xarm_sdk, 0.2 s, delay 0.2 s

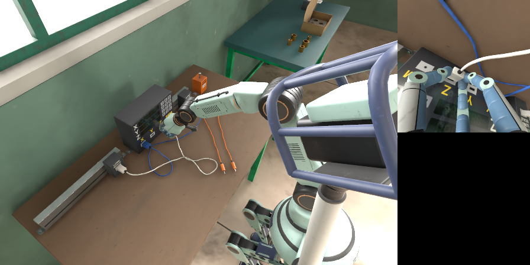R 610 27 51, 55 1 -83, -2 100 0, 12, tips 0 -32 145, 2 1 145, -7 1 148. Base. Camera 92 557 885, 35 -55 -76, -84 -55 1
arm.set_servo_cartesian([610.2, 26.9, 50.6, -179.7, 33.6, -178.8])
arm.set_gripper_position(71)
arm.move_thumb(0.0, -32.2, 145.4)
arm.move_index(1.9, 1.4, 145.0)
arm.move_middle(-7.2, 1.3, 147.7)
base.move(0.0, 0.0, 0.0)

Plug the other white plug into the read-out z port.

arm.set_servo_cartesian([620.4, 26.2, 51.1, -179.7, 33.7, -178.8])
arm.set_gripper_position(193)
arm.move_thumb(0.0, -4.7, 134.0)
arm.move_index(-28.4, -16.4, 114.8)
arm.move_middle(30.1, -17.7, 113.3)
base.move(-0.1, 0.0, 0.0)
